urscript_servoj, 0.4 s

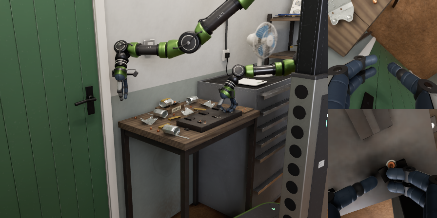R joints -46 -3 88 28 -55 133, 339 105 31, 0 0 -100, -13 -99 0, 13, tips 0 -16 130, 12 15 130, -12 14 131. L joints 41 42 48 -40 -96 -84, 494 679 183, 0 0 -100, -77 64 0, 17, tips 0 17 146, 12 -17 147, -12 -17 147. Torso joints 807. Base. Camera -891 1354 558, 80 -53 -28, -56 -83 -2
servoj([-0.7998, -0.0535, 1.5393, 0.4877, -0.9542, 2.3187]) # right
rq_move(228) # right
set_thumb([0.000, -0.016, 0.130]) # right
set_index([0.012, 0.015, 0.130]) # right
set_middle([-0.012, 0.014, 0.131]) # right
servoj([0.7234, 0.7357, 0.8359, -0.6928, -1.6684, -1.4588]) # left
rq_move(221) # left
set_thumb([0.000, 0.017, 0.146]) # left
set_index([0.012, -0.017, 0.147]) # left
set_middle([-0.012, -0.017, 0.147]) # left
set_torso([0.807])
set_base([0.000, 0.000, 0.0000])

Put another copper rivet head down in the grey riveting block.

servoj([-0.8000, -0.0568, 1.5586, 0.4821, -0.9682, 2.3280]) # right
rq_move(229) # right
servoj([0.7235, 0.7349, 0.8374, -0.6928, -1.6688, -1.4593]) # left
rq_move(220) # left
set_thumb([0.000, 0.018, 0.145]) # left
set_index([0.012, -0.017, 0.146]) # left
set_middle([-0.012, -0.017, 0.146]) # left
set_base([0.000, 0.000, -0.0002])
